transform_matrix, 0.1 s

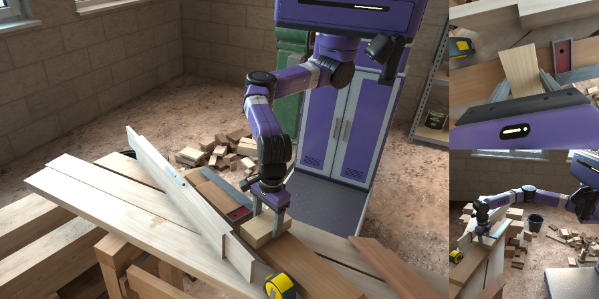R 954 19 67, 0 0 -100, -39 -92 0, 69. Camera 1633 262 781, -73 -41 -54, -50 87 1
matrix: 0.921 -0.389 0.001 0.954 -0.389 -0.921 0.000 0.019 0.001 -0.001 -1.000 0.067; gripper: 0.069

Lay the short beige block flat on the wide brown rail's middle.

matrix: 0.921 -0.389 0.001 0.954 -0.389 -0.921 0.000 0.020 0.000 -0.001 -1.000 0.067; gripper: 0.090
